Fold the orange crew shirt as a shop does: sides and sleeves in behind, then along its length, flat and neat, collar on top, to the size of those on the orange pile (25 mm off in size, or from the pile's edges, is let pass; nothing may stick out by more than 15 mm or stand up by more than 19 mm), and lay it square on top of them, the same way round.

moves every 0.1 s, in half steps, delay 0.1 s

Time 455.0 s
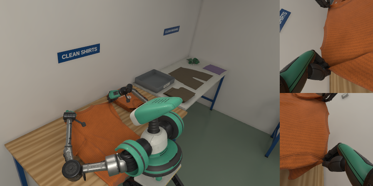C531 R467744606475588541407489466000t515543625i521555627m505543623r488547622l472549610e571748587 L403743528455588517483510402000t514462625i520448626m504450627r488453622l473451610e440732421

B507500500
hold
L501498498
hold
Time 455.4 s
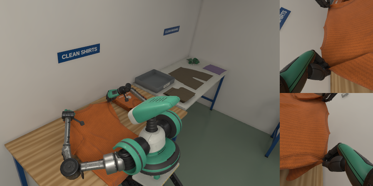C531 R465744608475588541407489466000t515543625i521555627m505543623r488547622l472549610e569748589 L401743530455588517483510402000t514462625i520448626m504450627r488453622l473451610e438732423

hold
hold
hold
hold
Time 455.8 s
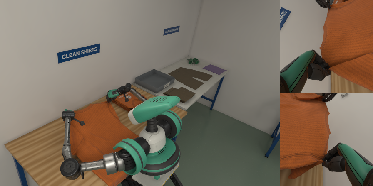C531 R465744607475588541407489466000t515543625i521555627m505543623r488547622l472549610e569748589 L401742530455588517483510402000t514462625i520448626m504450627r488453622l473451610e438731423

hold
R494506507 L495506505
R486514513501500498500 L486514513498500499500
R479520517 L479522517
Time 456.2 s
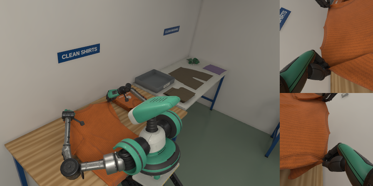C531 R465745608475588541407489466000t515543625i521555627m505543623r488547622l472549610e568748589 L401743530455588517483510402000t514462625i520448626m504450627r488453622l473451610e438732423

R478522521499498498500 L477522519498498499500
R477524523499498498500 L477526519498498499500
R475528525 L474528520
R473534524501500498500 L472534522498500499500
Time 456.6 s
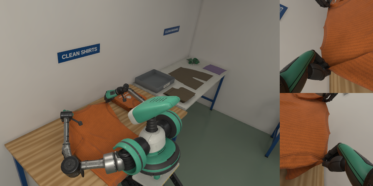C531 R461749612476589540407491465000t515543625i521555627m505543623r488547622l472549610e565748588 L396748534456588515484509402000t514462625i520448626m504450627r488453622l473451610e437733428

R471538525501500496500 L470538521496500499500
R471540525501500496500 L472542522
R471544524 L472544522498500501500
R474544522501500498500 L472544522498500501500
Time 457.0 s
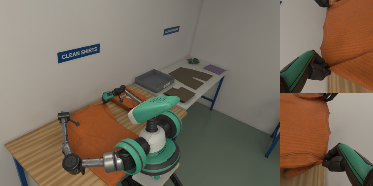C531 R455757617479589540407493465000t515543625i521555627m505543623r488547622l472549610e559748587 L391755539457589513484507402000t514462625i520448626m504450627r488453622l473451610e437735434

R476544521 L472544520
R477542519501500498500 L477542517498498499500
R479542517501500498500 L480542513498498499500
R482538514501500498500 L480536511
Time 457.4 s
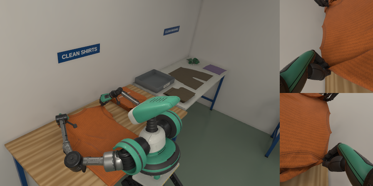C531 R449766621480589540407495465000t515543625i521555627m505543623r488547622l472549610e555749585 L385765543457590512484505401000t514462625i520448626m504450627r488453622l473451610e438738440

R486534513501500498500 L483532510498500501500
R487530509 L485528509
R490526508 L488524505
R493516504 L493516502500500500500
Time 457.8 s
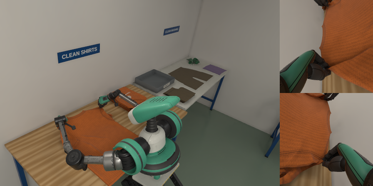C531 R446773623481590540407496465000t515543625i521555627m505543623r488547622l472549610e551749583 L382772545457590510484504401000t514462625i520448626m504450627r488453622l473451610e439739445

hold
hold
hold
hold
hold
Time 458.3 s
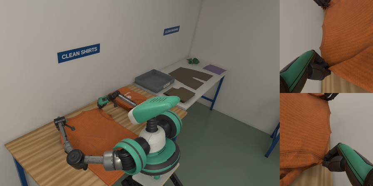C531 R445776624481590540407496465000t515543625i521555627m505543623r488547622l472549610e550749582 L381774546457590510484504401000t514462625i520448626m504450627r488453622l473451610e439740446

R501506502 L498506499
R501514502 L496514499
R499522504 L496522501
R497526505 L493524502
R496530507 L493528502
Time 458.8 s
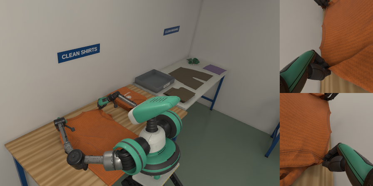C531 R445778624481590540407496465000t515543625i521555627m505543623r488547622l472549610e550750582 L381776546457590510484504401000t514462625i520448626m504450627r488453622l473451610e439741446

R496530507 L493528502
R496528509 L491528502
R497526510 L491526504
R497522510 L493524504
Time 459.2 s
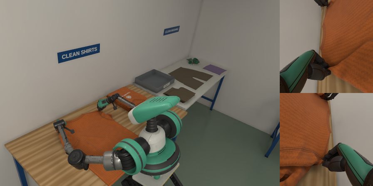C531 R444784626481590540407496464000t515543625i521555627m505543623r488547622l472549610e548751581 L379782547457590510484504401000t514462625i520448626m504450627r488453622l473451610e440743448

R498518506 L495518503
R497510503 L496510501
Le498492499
hold
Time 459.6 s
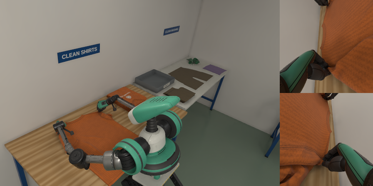C531 R443788627481590540407496464000t515544625i521556627m505543623r488547622l472549610e547751580 L378786548457590510484504401000t514462625i520448626m504450627r488453622l473451610e441744451

hold
hold
L499498498
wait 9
R501496502t504530485i499479492m500497498r500501500
R503496503t502515493i500491496m499507501r499509501l498507501
